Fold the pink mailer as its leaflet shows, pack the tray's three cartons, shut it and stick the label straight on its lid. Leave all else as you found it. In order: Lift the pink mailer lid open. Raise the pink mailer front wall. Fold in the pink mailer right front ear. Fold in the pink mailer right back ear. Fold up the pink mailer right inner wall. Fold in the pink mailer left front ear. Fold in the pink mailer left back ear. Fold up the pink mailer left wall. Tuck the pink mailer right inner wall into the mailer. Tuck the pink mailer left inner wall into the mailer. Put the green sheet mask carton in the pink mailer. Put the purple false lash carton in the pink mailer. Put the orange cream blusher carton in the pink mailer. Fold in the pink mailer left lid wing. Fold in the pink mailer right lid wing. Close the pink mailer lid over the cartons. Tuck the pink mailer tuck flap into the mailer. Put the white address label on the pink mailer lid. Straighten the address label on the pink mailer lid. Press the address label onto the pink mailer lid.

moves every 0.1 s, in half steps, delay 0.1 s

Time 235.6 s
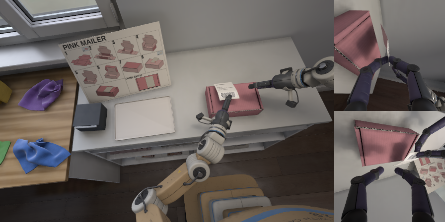C565 R571657347453582533412459477025t500479646i500520646e651591297 L549663336541522589499403524000t500505646i500493646e474665241

L547500505
L531500500
L521500499
R498496499 L511498499
hold
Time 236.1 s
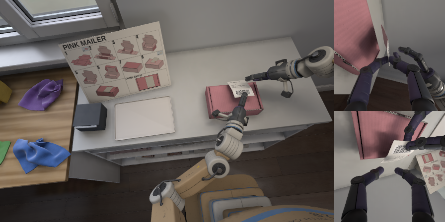C565 R570658354453582533412459475025t500479646i500520646e647591298 L562663338541523588499403526000t500505646i500493646e487666246

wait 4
R498496496 L498498499
hold
L497498497
hold
L500498497
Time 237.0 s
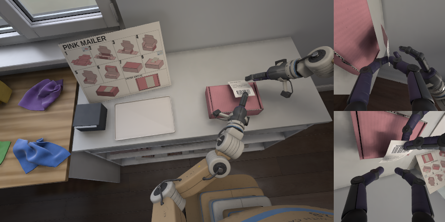C565 R570658354453582533412459475025t500479646i500520646e647591298 L562663338541523588499403526000t500505646i500493646e487666246

R497500497 L500500497
R481514495 L501512493500504500500
R465530492500502500500 L500524487500506500500
R458538491 L499526489
R458538491 L499520492
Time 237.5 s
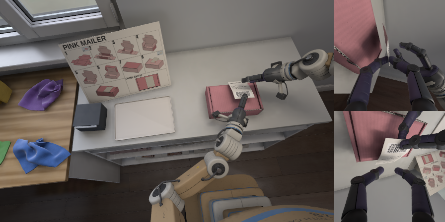C565 R566662354453582533412459476025t500479646i500520646e643593299 L562666337543523587499403526000t500505646i500493646e485666245

R469534493 L501512496
R481530495 L500508497
R488526495 L501506496
R493522496 L501506496
R497522497 L500506497
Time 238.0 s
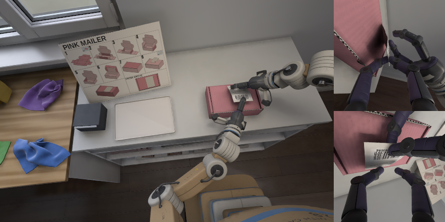C565 R559671353453582534412459476025t500479646i500520646e636599300 L562671336543523587499403526000t500505646i500493646e485667243

R500520497 L500506497
R500520497
R501516498
R501510498
R500506497
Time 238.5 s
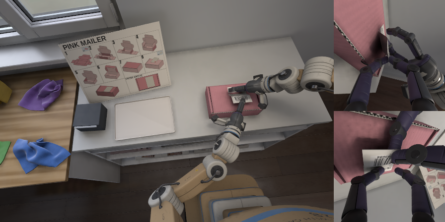C565 R559677353453581534412459476021t500482645i500520646e635603300 L562673336543523587499403526000t500505646i500493646e485667243

Rt500496501
Rt500495502
R498506496t500494502
R498510496t500493502 L500498497
R498516496t500493503
